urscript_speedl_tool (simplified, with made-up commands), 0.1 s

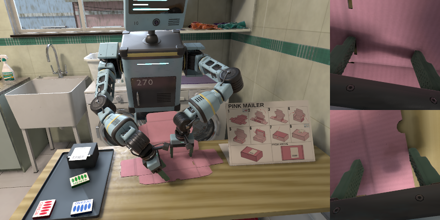R -14 628 744, 48 86 17, 19 8 -98, 70. L 70 643 890, -1 99 17, -100 0 -6, 86. Base. Camera 1440, -1 40 91, 100 2 0

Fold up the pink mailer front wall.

right: speedl(in_tool([0.000, 0.000, 0.000, 0.00, 0.00, 0.00]), a=5)
right: rq_move(94)
left: speedl(in_tool([0.000, 0.000, 0.000, 0.00, 0.00, 0.00]), a=5)
left: rq_move(56)
set_base([0.000, 0.000, 0.00])
